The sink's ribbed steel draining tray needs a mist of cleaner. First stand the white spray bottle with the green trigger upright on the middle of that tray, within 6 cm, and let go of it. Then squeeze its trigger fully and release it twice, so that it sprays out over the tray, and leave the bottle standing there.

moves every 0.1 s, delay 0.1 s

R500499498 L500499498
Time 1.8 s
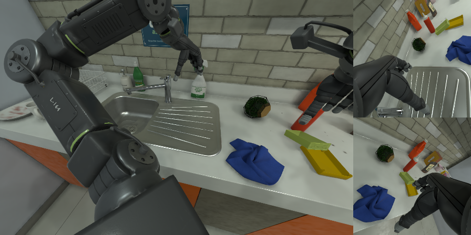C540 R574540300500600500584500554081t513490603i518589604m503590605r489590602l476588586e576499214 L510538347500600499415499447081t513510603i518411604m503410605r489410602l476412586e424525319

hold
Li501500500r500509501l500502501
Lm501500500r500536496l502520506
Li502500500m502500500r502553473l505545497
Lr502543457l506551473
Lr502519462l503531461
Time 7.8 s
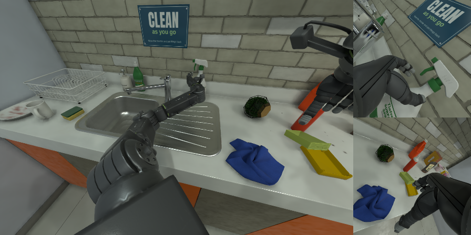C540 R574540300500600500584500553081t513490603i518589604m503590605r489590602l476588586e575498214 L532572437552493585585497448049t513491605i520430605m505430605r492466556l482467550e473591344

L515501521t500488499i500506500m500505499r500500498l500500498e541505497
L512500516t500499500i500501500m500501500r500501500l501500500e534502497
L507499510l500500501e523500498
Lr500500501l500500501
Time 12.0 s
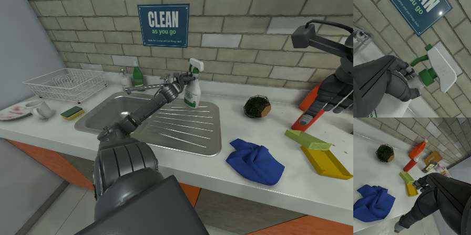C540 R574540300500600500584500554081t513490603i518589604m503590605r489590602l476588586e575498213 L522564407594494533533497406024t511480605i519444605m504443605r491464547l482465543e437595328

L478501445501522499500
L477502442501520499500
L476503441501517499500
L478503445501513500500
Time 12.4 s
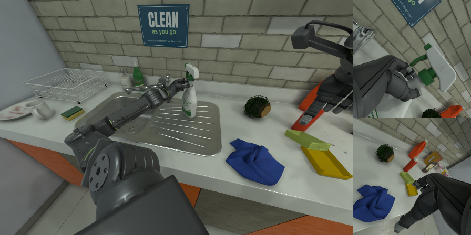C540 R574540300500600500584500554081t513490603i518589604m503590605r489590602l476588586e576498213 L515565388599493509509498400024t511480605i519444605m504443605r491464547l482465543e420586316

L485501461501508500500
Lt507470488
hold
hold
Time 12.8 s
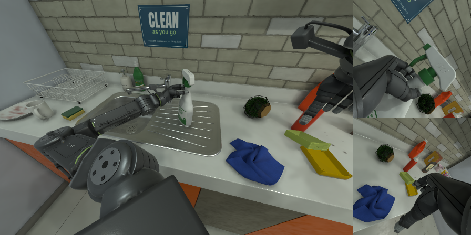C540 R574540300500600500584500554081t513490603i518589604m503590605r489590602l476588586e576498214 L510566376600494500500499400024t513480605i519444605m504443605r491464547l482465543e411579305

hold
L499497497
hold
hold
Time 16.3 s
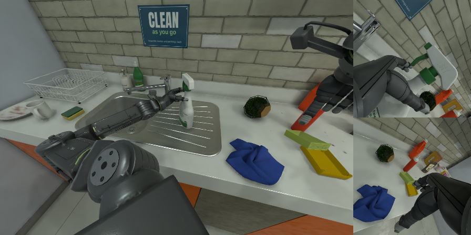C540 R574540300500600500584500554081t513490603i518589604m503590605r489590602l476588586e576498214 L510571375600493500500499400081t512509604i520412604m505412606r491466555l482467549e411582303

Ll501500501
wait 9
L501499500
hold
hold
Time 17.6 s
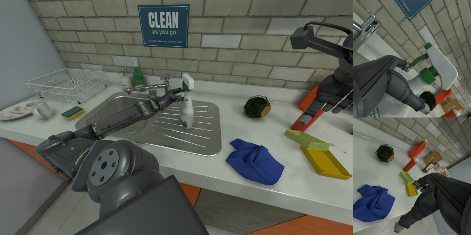C540 R574540300500600500584500554081t513490603i518589604m503590605r489590602l476588586e576498214 L510571375600493500500499400081t512509604i520412605m505412606r491466556l482467550e411582303

hold
hold
L498499499500494501500
L497498500500488502500
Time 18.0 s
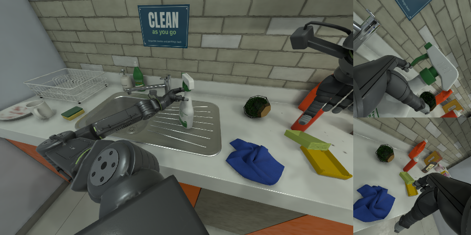C540 R574540300500600500584500554081t513490603i518589604m503590605r489590602l476588586e576498214 L510571375600494501501499400081t512509604i520412605m505412606r492466556l482467550e411584303

L496496500501483502500
L497493500501482503500
L498489499500483503500
L499486498500484502500
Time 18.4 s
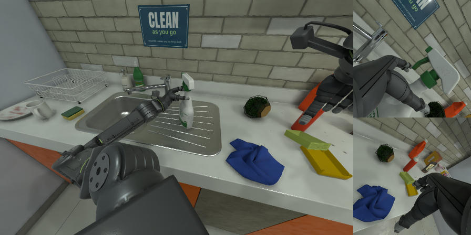C540 R574540300500600500584500553081t513490603i518589604m503590605r489590602l476588586e576498214 L509570376598497521521500402081t512509604i520412605m505412606r492466556l482467550e418599300

L499483497500484502500e520521508
L500483497500485502500
L499486497500489501500
hold
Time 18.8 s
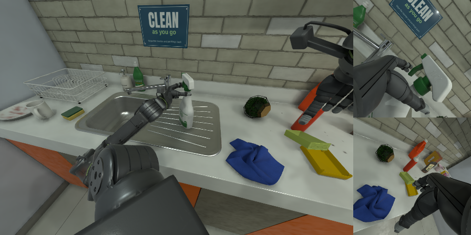C540 R574540300500600500584500553081t513490603i518589604m503590605r489590602l476588586e575498214 L509565376593500537537500407081t512509604i520412605m505412606r492466556l482467550e424605303

hold
hold
hold
Lt500491501i500507501m500504500
Lt500486501i500513501m500510500
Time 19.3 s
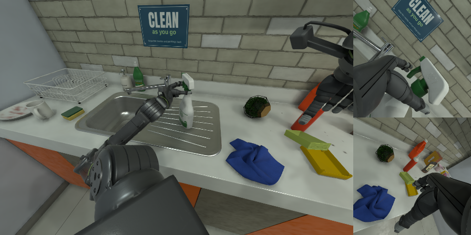C540 R574540300500600500584500554081t513490603i518589604m503590605r489590602l476588586e576498214 L509564376592499539539500408081t512509604i520412605m505412606r492466556l482467550e425606303

Lt500486500i500512500m500511499
Lt500489500i500510500m500511500
Li500496500m500512500
L500499498t500501500i500496500m500512500
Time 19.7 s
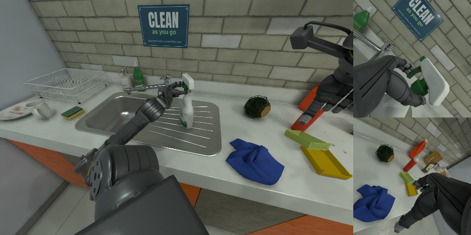C540 R574540300500600500584500554081t513490603i518589604m503590605r489590602l476588586e575498214 L509564376592499539539500408059t513496604i520423605m505425605r492466556l482467550e425606303

Lt500491500i500505500m500502499
Lt501476497i499513500m500507498r500500498l500500499
Lt502463493i499518499m500512497l500500498
Lt502464492i499518499m500516497r500500497
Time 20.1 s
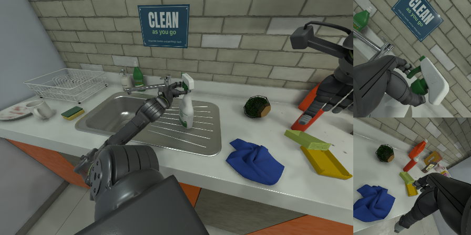C540 R574540300500600500584500554081t513490603i518589604m503590605r489590602l476588586e575498214 L509565376592500539539500408051t513490604i519425605m505429605r492466554l482467549e425606303

Lt502466491i499521498m500516497l501500498
Lt502470491i499524497m500515497r500500498l501500498
Lt502469490r500500498
Lr500500498l500500498
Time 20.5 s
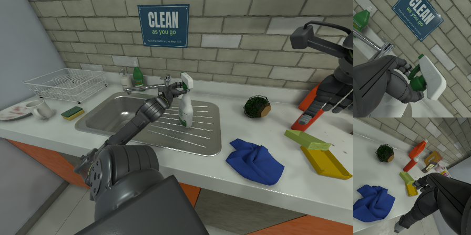C540 R574540300500600500584500554081t513490603i518589604m503590605r489590602l476588586e575498214 L509565376592499539539499408044t513486605i519427605m504433605r492466552l483467546e425606303

hold
Lr500500498l500500498
Lt501475494i500517499m500510498
Lt500491499i500506500m500503500r500499500l501500500
Lt500501500i500499500m500499500r500500501l500500501
Lt500501500i500499500m500499500
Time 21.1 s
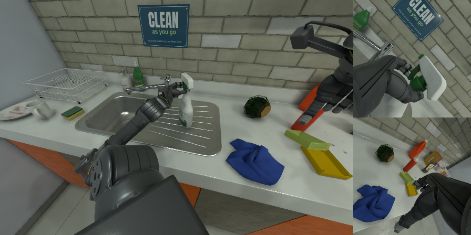C540 R574540300500600500584500554081t513490603i518589604m503590605r489590602l476588586e576498214 L509565376592499539539499408047t513488605i519426605m504432605r492466550l483467544e425606303

Lt500499499i500499500m500501499
Lt501498499i499499500m500502499
Lt501501499i499496500m500500499r500500501l500500501
Lt501509500i500490500m500494500r500500502l500500502
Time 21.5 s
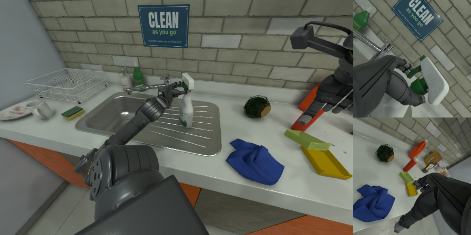C540 R574540300500600500584500553081t513490603i518589604m503590605r489590602l476588586e576498214 L509564376592499539539500408058t512494604i519422605m504425605r492466550l482467545e425606304

Lt500513500i501490499m500490500l500500503
Lt500510500i501496499m501490500r500500502l500500503
Lt500503500m501494500r500500502
Lm501500500
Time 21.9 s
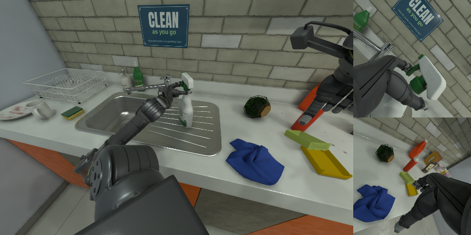C540 R574540300500600500584500554081t513490603i518589604m503590605r489590602l476588586e576498214 L509565376592499539539500408080t513506604i520412605m505415605r492466553l482467548e425606303

Lm500504501r500500502l500500501
Lt500499500
Lm500503500
Li500498499
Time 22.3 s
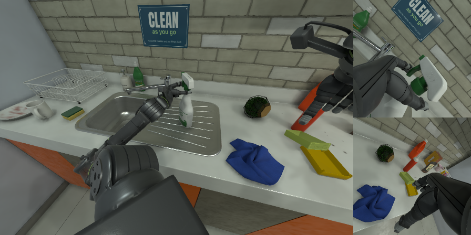C540 R574540300500600500584500554081t513490603i518589604m503590605r489590602l476588586e576498214 L509564376592499539539500408077t513505604i520415605m505416605r492466555l482467549e425606303

hold
Li500497499
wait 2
Li501498499
Lt500493500i500499500
Lt500488500
Lt500487500
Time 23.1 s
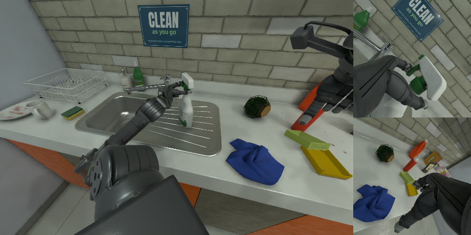C540 R574540300500600500584500554081t513490603i518589604m503590605r489590602l476588586e576498214 L509565376592499539539500408074t513500604i520412605m505416605r492466555l482467550e425606303

Lt499487500
Lt500498500i500502500
Lt500493500i500506502m500506501r500500499l501500500
Lt501483497i500512503m500512500r500500498l501500498
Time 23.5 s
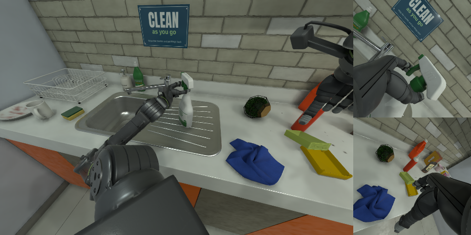C540 R574540300500600500584500554081t513490603i518589604m503590605r489590602l476588586e576498214 L509565376592499539539500408062t513489604i520413605m505416605r492466555l482467550e425606303

Lt502471493i499517503m500518499
Lt502471492i499517503m500517499r500500498
Lt502469490i499519501m500517498r500500498l501500498
Lt502471489i500520498m500515497r500500498
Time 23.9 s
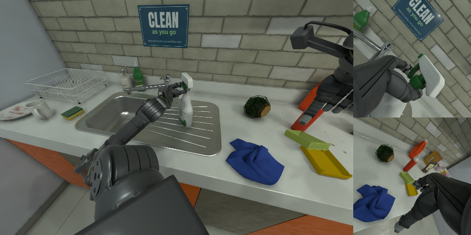C540 R574540300500600500584500553081t513490603i518589604m503590605r489590602l476588586e575498214 L509565376592500539539499408045t513480604i519419607m505427605r492466553l482467548e425606303

Lt502472490i500521498m500515497r500500498l500500498
Lr500500498l500500498
Lt502471489i500518499m500513497r500500498
hold
Lm501513498r500499498l500499499
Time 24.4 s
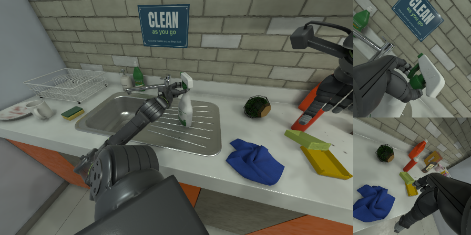C540 R574540300500600500584500554081t513490603i518589604m503590605r489590602l476588586e576498214 L509565376592500539539499408044t513481604i519422605m504428605r492466550l482467545e425606303

Lt501484496i500509501m501506499r500500499
Lt501500500i500500501m500500501r500500501l500500501
Lt500501500i500499500m500499500l500501501
Lt500501500i500499500m499500500
Lt500498499m500502499
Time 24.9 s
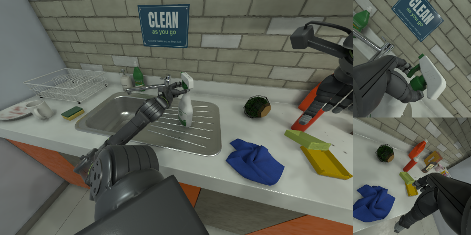C540 R574540300500600500584500554081t513490603i518589604m503590605r489590602l476588586e576498214 L509564376592499539539500408054t513487605i519419605m505423605r492466550l482467545e425606303

Lt500498500i499499501m500503500
Lt500508500i500494500m500498500r500500502l500500501
Lt500519500i500494499m500492501r500500503l500500502
Lt500521498i501495498m500489500r500500503l500500503
